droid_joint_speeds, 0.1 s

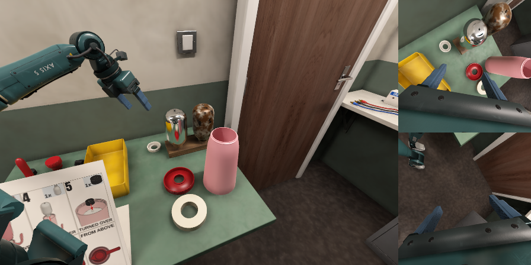R joints 127 82 -102 106 -73 92 -86, 415 -384 352, 28 23 -93, 87 34 35, 110. L joints 96 78 -80 92 -83 82 14, 493 433 296, 36 -19 -91, -5 -98 19, 82. Torso joints 419. Base. Head 24 36. Camera 109 35 562, 74 33 -59, 40 -91 0

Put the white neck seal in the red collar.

[0.00, 0.01, 0.00, 0.00, 0.00, 0.00, 0.00, 0.00, -0.22, -0.15, -0.10, -0.25, -0.12, -0.15, -0.25, 0.25, 0.000, 0.000, 0.000, 0.00, 0.00, 0.00]
